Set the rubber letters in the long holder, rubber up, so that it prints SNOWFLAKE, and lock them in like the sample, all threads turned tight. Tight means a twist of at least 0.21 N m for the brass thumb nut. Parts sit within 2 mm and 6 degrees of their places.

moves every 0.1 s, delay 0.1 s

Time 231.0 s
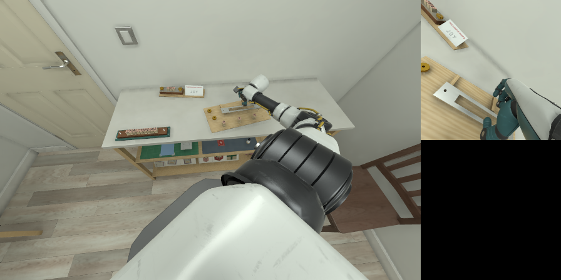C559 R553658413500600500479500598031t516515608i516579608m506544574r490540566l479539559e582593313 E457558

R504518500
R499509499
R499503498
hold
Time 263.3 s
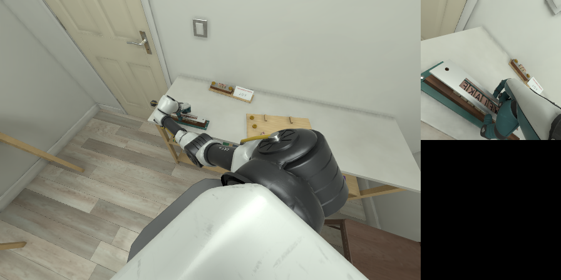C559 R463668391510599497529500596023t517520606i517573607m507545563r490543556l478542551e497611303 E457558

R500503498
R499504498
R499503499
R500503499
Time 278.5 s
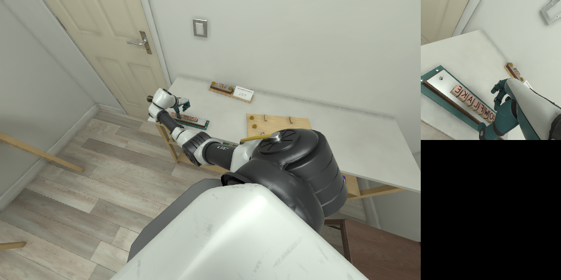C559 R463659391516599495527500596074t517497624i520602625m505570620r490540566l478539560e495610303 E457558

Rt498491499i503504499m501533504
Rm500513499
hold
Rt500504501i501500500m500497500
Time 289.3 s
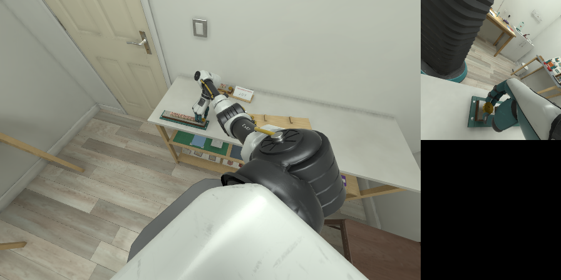C559 R493664381500600500437500422020t515527624i523562625m506562625r490543556l478542551e524600328 E457558

R500505498
R500504498
R500502498
hold
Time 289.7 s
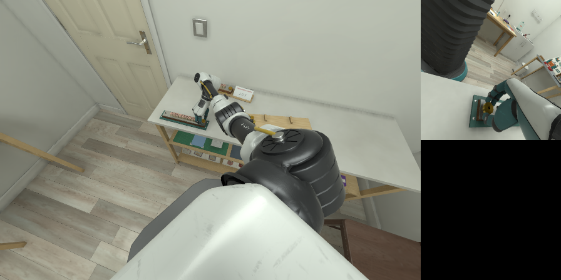C559 R493666381500600500437500422020t514527624i523562625m506562625r490543556l478542551e523599328 E457558

R500497498
hold
hold
hold
hold
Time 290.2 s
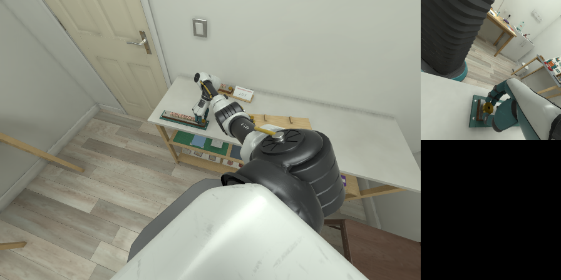C559 R493666381500600500437500422020t514526624i523562625m506562625r490543556l478542551e522599328 E457558

hold
R501498499500515500500
R500498499500529501500
R501498499500537501500
R501498499500542501500
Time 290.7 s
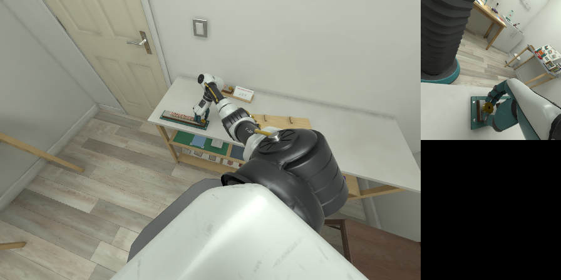C559 R493666381500600500417500444020t514527624i523562625m506562625r490543556l478542551e534606323 E457558

R501498499500548500500t502512497i500496499m500492497
R501498499500553500500
R500498499500554501500
R500498499501553501500t502511497
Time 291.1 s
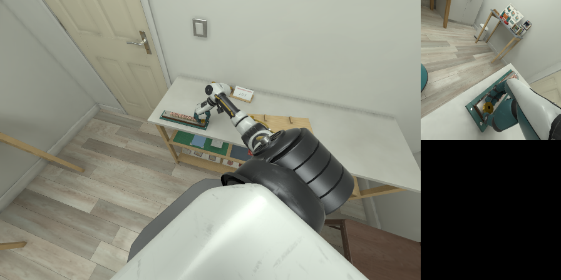C559 R492666382500600500400500498020t514527624i524563625m506563625r490543556l478542551e548612315 E457558

R500498499501552500500
R500498498500551500500t502510498i499496499
R500498498500553500500
R500499499501554500500t503510498
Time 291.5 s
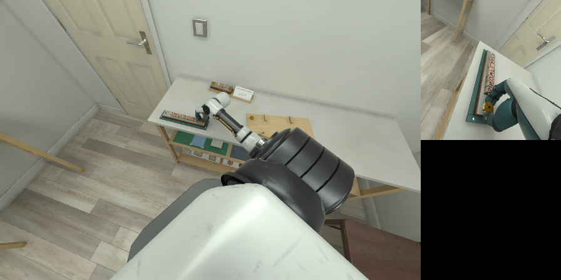C559 R492666382500600499422500562020t514527624i524563625m507563625r490543556l478542551e556619302 E457558

R500499499501556500500
R500499499500559499500
R500499499500562499500
R500499499500564499500t500509498i499496499
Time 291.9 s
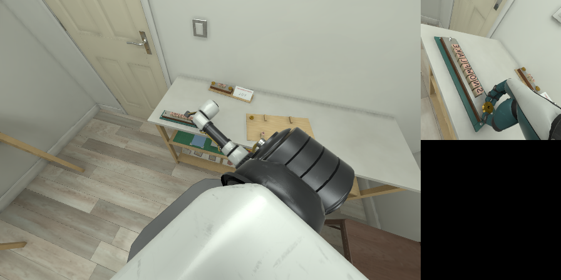C559 R493666382499600499486501599020t516527624i524563625m507562625r490543556l478542551e543626292 E457558

R500499499500565499500i499497499m499493497
R500499499500565499500
R500498499500565499500
R500498498499564499500
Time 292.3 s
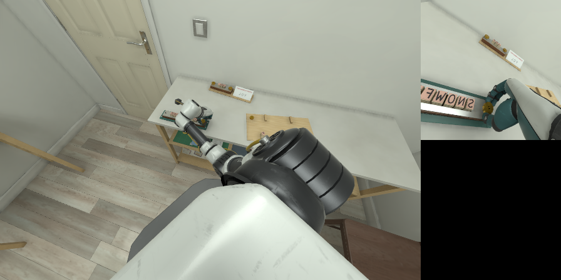C559 R493666382498600500573501568020t515526624i523563625m506562625r490543556l478542551e517624296 E457558

R500498498499564499500t501512497i500497499m500493497
R500498498499561499500t502512497
R500498498499557499500
R500498498499542499500t502512497m500492497
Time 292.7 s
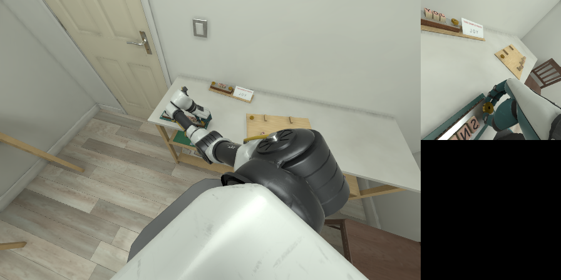C559 R493666382499600500600501503020t514527624i524562625m506562625r490543556l478542551e506613307 E457558

R500497498499522499500t502513497i499496499
R500498498500507500500
hold
R500498498500500500500
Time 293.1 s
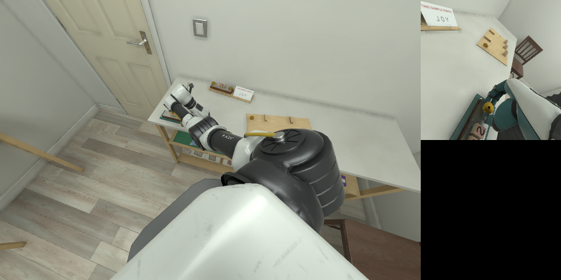C559 R493666382500600500597501475020t514527624i524563625m506562625r490543556l478542551e500603315 E457558

hold
hold
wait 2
Rt502512497i499497499
R500498497
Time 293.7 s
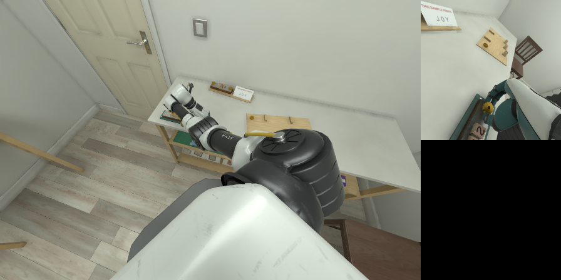C559 R493666382500600500597500475020t515527624i524563625m506562625r490543556l478542551e500603315 E457558

hold
hold
hold
R500496498500494500500t501509498m500494498
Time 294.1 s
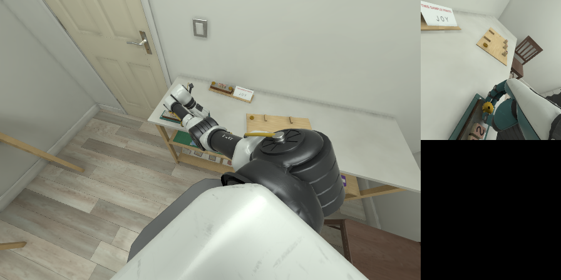C559 R493666381500600500597500475020t515527624i523563625m506562625r490543556l478542551e500604315 E457558

R500494498500484500500t500503500i500499500m500498500
R500492498501467500500t500499500i500501500m500501500
R500492499501452500500t499497500i500503500m500504500
R500493498501443500500t499496499i500504499m500504499
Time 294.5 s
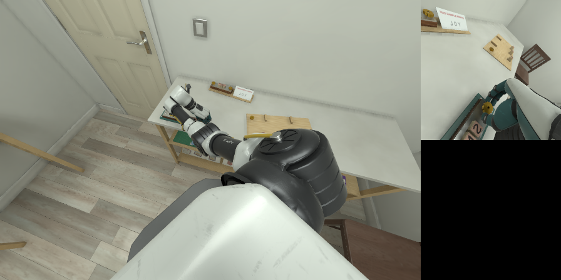C559 R493665381499600500600501504024t516525625i523565625m506563625r490543556l478542551e506614306 E457558

R500496499500439500500t499498500i500503500
R500498499500438500500i500503500m500503500r500500503l500499501
R501499500501438500500t500501500r500500504l501498505
R501499499501438500500m500502501r501496505l500498504
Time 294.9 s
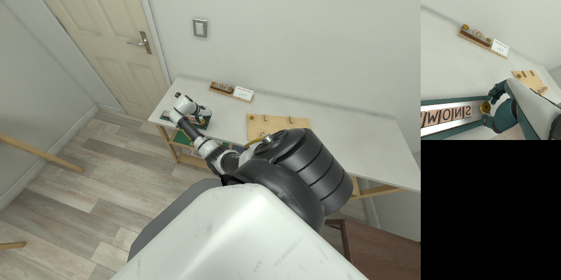C559 R493664381499600499573501568030t515523624i523568625m506567625r490543557l478542551e517623296 E457558

R500498499501438500500t500501500r500498505l501499505
R499498499501438500500m500501500r500500503l501499504
R499498500501439501500r500501503l501499504
R499499500500440501500r500500502l500500502
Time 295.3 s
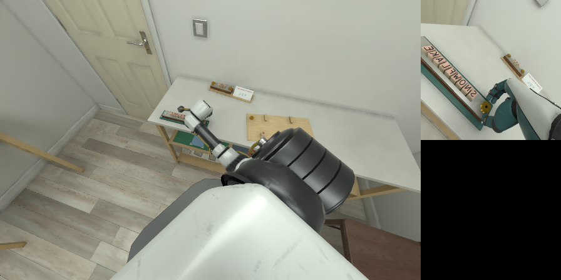C559 R493664381501600500489500599030t515524624i523569625m506569625r490541563l479539558e542627291 E457558

R500498500500442501500l500500501
R499498500500445501500r500499501
R500498500499448501500r500499501
R499498500499450501500
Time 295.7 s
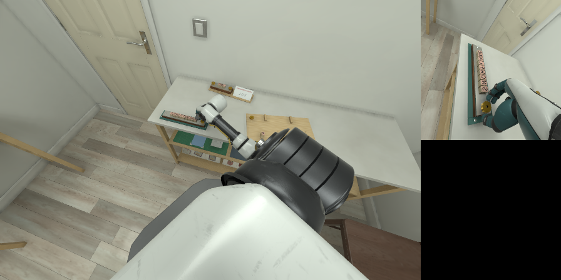C559 R493664381501600501429500570030t515524624i523569625m506569625r490541565l479539559e555621299 E457558

R499498500499450501500
R499498500499449501500
R500498500499448501500
R500498500499446500500
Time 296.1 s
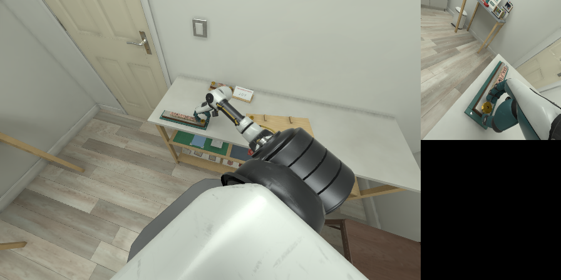C559 R493664381501600501400501510030t515524624i523569625m506569625r490540566l479539559e554613311 E457558

R499498499499447500500
R498498499499453500500
R499499498499458500500
R499499497499467500500
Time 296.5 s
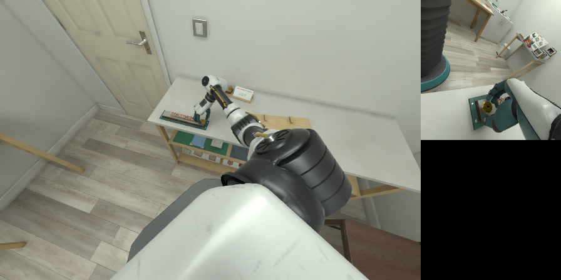C559 R493665382500600502417501445030t515524624i523569625m506569625r490540566l479539559e536606322 E457558

hold
R500497497499494499500
hold
hold
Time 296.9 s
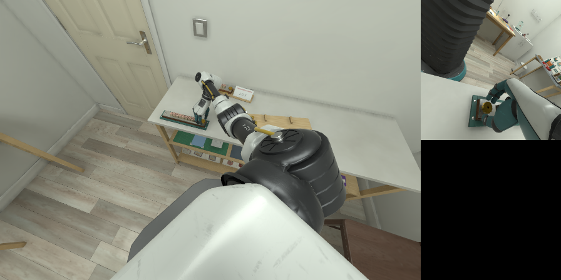C559 R493665381499600501436500423030t515524624i523569625m506569625r490540566l479539559e525600327 E457558

R500500497t500505500i500496500m500495500
R499502498499501499500
R500502498499506499500t500505500i500496500m500495500
R500500499500513500500t500502499i500501500m500499500
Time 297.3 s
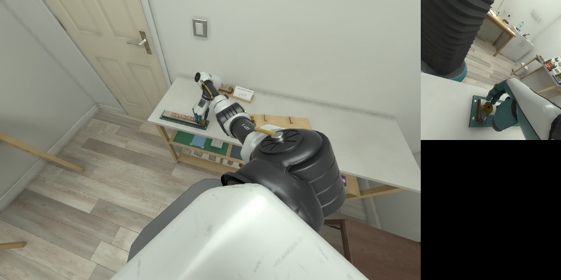C559 R493666381500600500436500423024t515527625i523566625m506566625r490540566l479539559e523599328 E457558

R501499499501526500500t500508498i500498500m500498499r500500499l500500499
R501499498501537500500t501514496i499495499m500495498r500500497l501500497
R501498498500544500500t502515496i499493498m500494497
R501498498500549501500t502514496i499492497m500492497r500500497l501501497
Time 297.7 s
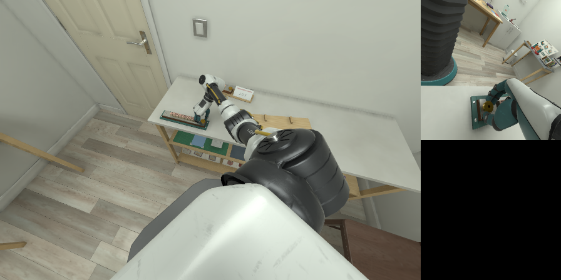C559 R493666382501600500416501445021t514529624i524566625m506565625r490540564l479539558e534606323 E457558

R500498498500553501500t503514496i499492498r500500497
R500497498500553501500l500500498
R500497498500551501500r500500497l500500498
R500498499501551500500
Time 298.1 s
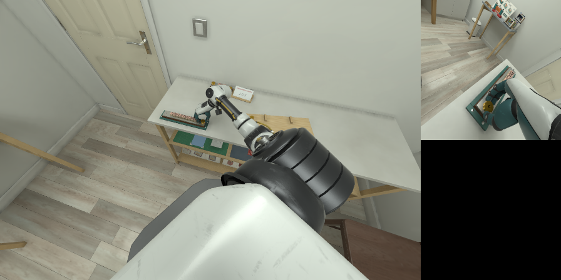C559 R493666381501600499401501517020t514530624i524565625m506565625r490540561l479540554e555615308 E457558

R499498499501552500500r500501497l500501498
R499498499501552500500
R499498499501553500500
R499498499501556499500r500501499l500501499
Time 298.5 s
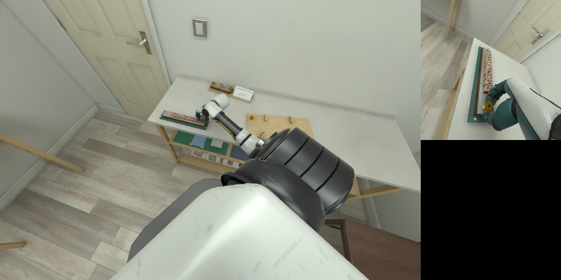C559 R493666381500600499428501570020t515530624i524565625m506565625r490541558l479541552e554621299 E457558

R500498499501559499500
R500498499500561499500
R500498499500562498500r499501499
R499498500500563498500
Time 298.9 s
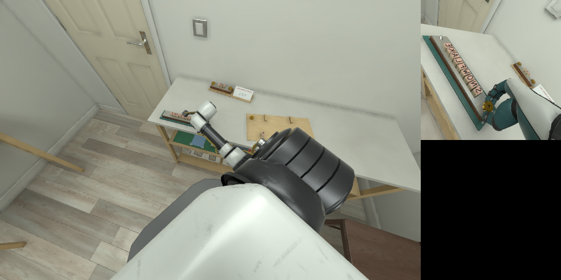C559 R493666381499600499497501600020t515530624i524566625m506564625r490541557l478541551e538628290 E457558

R499498499500563498500
R500498499500563498500
R500498499500563499500
R500498499500562499500
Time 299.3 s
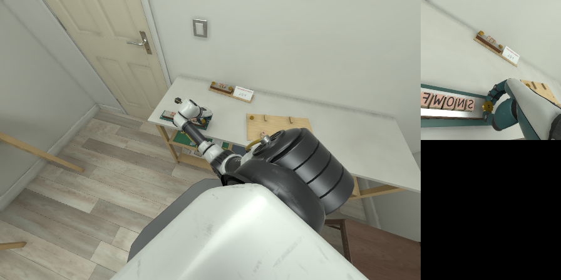C559 R493666382499600500572501569020t516530624i524565625m506564625r490542556l478542551e517624295 E457558

R500498499500559499500
R501498499499555499500
R501497498499544499500
R501497498500526500500
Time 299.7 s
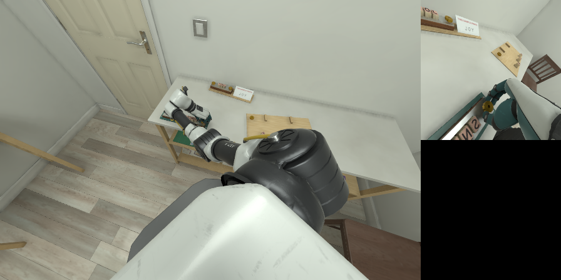C559 R493667381500600500600500497020t515529624i524565625m506564625r490542556l478542551e503609310 E457558

R501497498500509500500
hold
hold
R501496498500493500500t502512497i499494498m500496498r500501500
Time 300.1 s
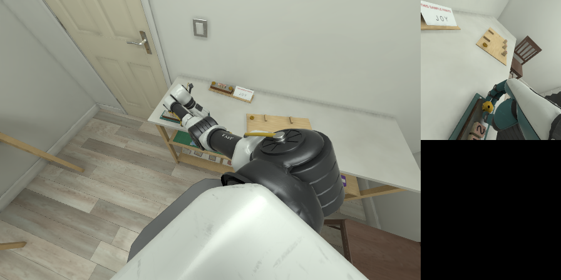C559 R493666381500600500597500475020t515529624i524565625m506563625r490542556l478542551e500603315 E457558

R501494499500484500500t500505499i500498499m500499499
R501492499500467500500t500499500i500501500m500501500r500499500
R500491499501453501500t499498499i500503500m500504500r500499500
R500493498501443501500t499497499i500504500m500504500
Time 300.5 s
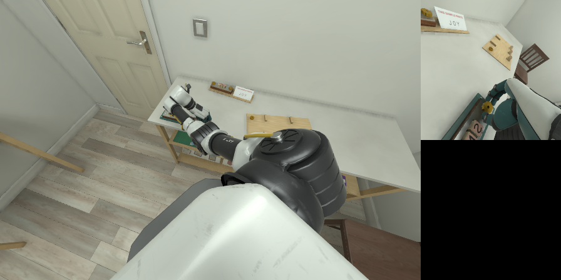C559 R493665381500600499600500494022t516527624i524565625m506564624r490542556l478542551e503609310 E457558

R500496498501439500500t499498500m500504500r500500501l500500501
R500498499501437499500r500499504
R500499499501437500500t499499501m500502501l501498505
R500498500501437500500r500499506l500499503
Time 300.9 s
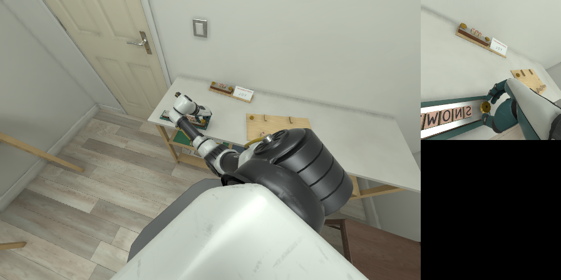C559 R493664381500600499575501566029t515525624i524569625m506568625r490541558l478542552e516623296 E457558

R500497499501438501500
R500497499501438501500r500500504l500500502
R499497499500437501500r500500502
R499497499501438501500r500500502
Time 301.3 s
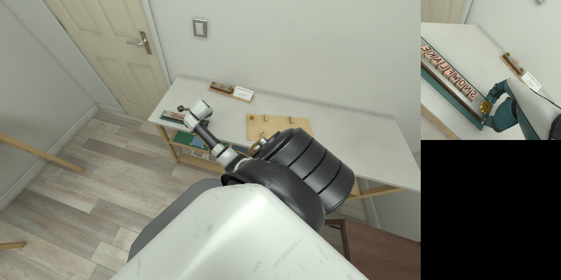C559 R493664382501600499503501600030t515524625i524569625m506570625r490540564l478540556e536627290 E457558

R499497499501441501500l500500502
R499498499500445501500
R498497500500446501500
R498497500500448502500
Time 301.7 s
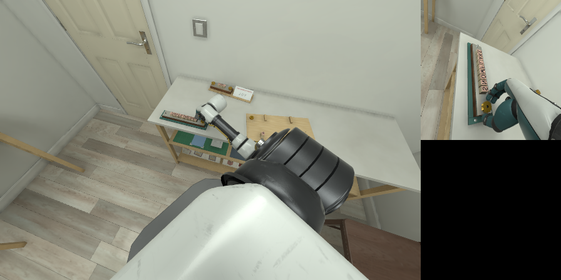C559 R493664381502600500430502572030t515524625i524569625m506570625r490540566l478540558e554621299 E457558

R499497500500447502500l501499501
R499497499499448501500
R499497499499447501500
R498497499500445501500
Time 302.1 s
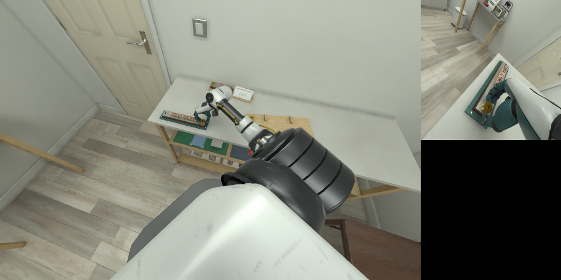C559 R493664381501600500400501502030t515524625i524569625m506570625r490540566l479539559e550612314 E457558

R498498499500447501500
R497498499499454501500
R499499498499459500500
R499499497500467500500
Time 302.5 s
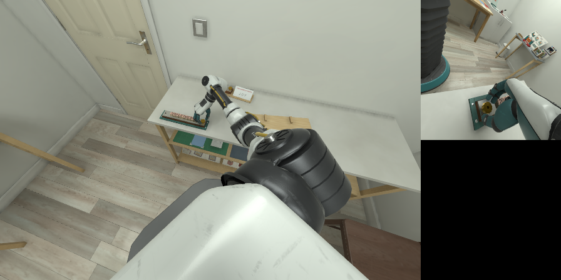C559 R493665382500600500416500446030t515524625i524569625m506570625r490540566l479539559e535606323 E457558

R499498497500480500500
hold
hold
hold
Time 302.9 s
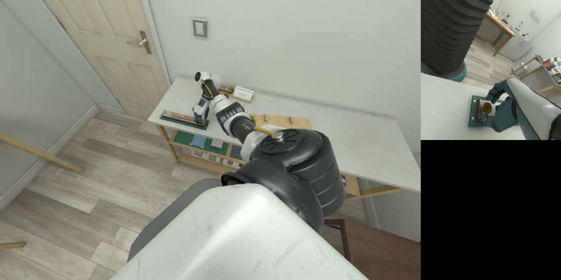C559 R493665381500600499436499423030t515524625i524569625m506570625r490540566l479539559e524599328 E457558

hold
hold
hold
hold
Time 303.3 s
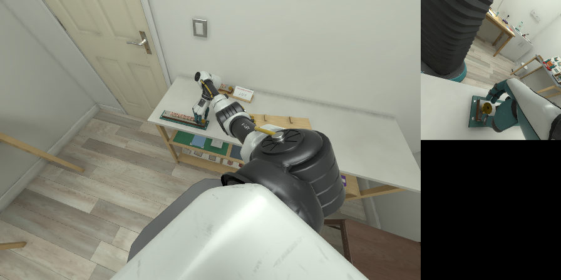C559 R493665381500600499436499423030t515524625i524569625m506570625r490540566l479539559e523599328 E457558

R500497497
hold
hold
hold
R500501499500499500500t500505500i500498501m500496500
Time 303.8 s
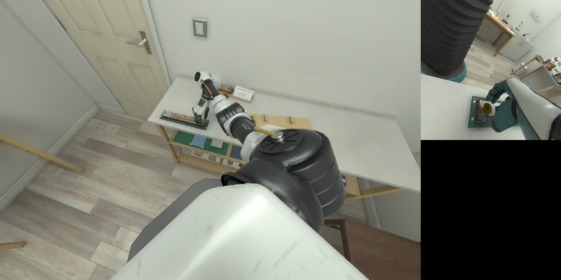C559 R493665381500600500436500423030t515524625i524569625m506570625r490540566l479539559e524599328 E457558

R500504499501500500500t500506500i500496501m500495500
R499503499501505499500t500506500i500495500m500495500
R500501498500513499500t500504499i500499499m500499499
R501499499500525500500t501508498i499498499m500498499r500500498l500500499
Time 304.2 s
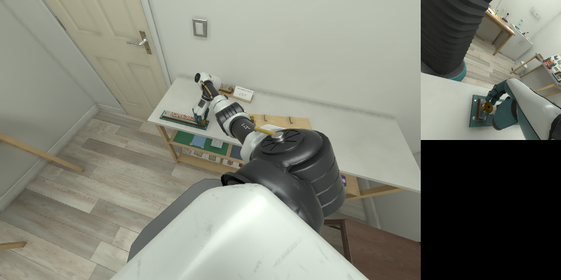C559 R493666381501600500433500425022t515527625i524565626m506565626r490540566l479539559e523599328 E457558

R501499498500536501500t501512496i499495498m500496498r500500497l501500497
R501498498501542500500t502514496i499493498m499495498r500500497
R501498497500548500500t503513496m499494498r500500497l501501497
R500497498500551501500t504514496i499491498m500493497r500500497
